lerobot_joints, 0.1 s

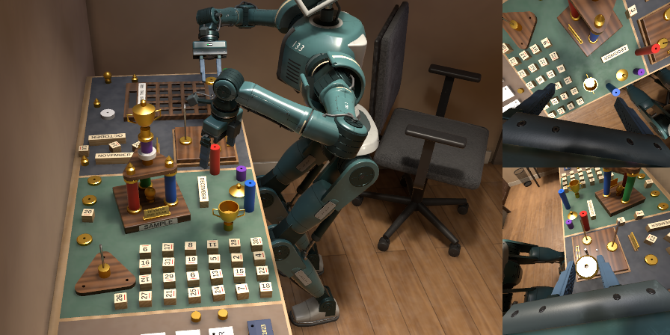R joints 54 58 -47 126 -76 71 -30, 364 -103 207, 0 71 -71, 100 -1 0, 40. L joints 136 80 -116 106 -76 99 -14, 393 407 276, 11 -9 -99, -65 -76 0, 110. Torso joints 332. Base. Camera 525 1690 1202, -14 -79 -60, -99 14 4
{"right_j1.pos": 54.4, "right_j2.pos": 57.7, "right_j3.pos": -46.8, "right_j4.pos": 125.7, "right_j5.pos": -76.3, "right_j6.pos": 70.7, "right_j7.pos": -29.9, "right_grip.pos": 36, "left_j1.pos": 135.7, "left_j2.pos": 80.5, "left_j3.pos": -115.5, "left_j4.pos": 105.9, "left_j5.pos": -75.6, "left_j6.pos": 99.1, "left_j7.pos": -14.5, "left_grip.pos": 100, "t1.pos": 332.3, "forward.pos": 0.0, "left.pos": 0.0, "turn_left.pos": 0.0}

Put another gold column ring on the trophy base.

{"right_j1.pos": 54.6, "right_j2.pos": 56.7, "right_j3.pos": -47.4, "right_j4.pos": 125.7, "right_j5.pos": -77.2, "right_j6.pos": 70.6, "right_j7.pos": -29.0, "right_grip.pos": 27, "left_j1.pos": 135.7, "left_j2.pos": 80.5, "left_j3.pos": -115.5, "left_j4.pos": 105.9, "left_j5.pos": -75.6, "left_j6.pos": 99.1, "left_j7.pos": -14.5, "left_grip.pos": 100, "t1.pos": 332.3, "forward.pos": 0.0, "left.pos": 0.0, "turn_left.pos": 0.0}
